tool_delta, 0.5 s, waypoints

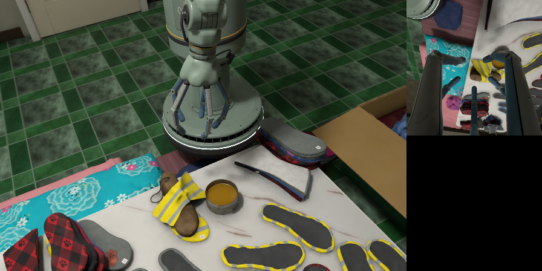R -60 620 701, -14 99 -7, -24 -10 -97, 75, tips 0 -43 192, 41 -13 192, 26 35 192, -26 35 192, -41 -13 192. Camera 807, -5 68 73, 100 7 0

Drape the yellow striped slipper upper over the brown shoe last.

done
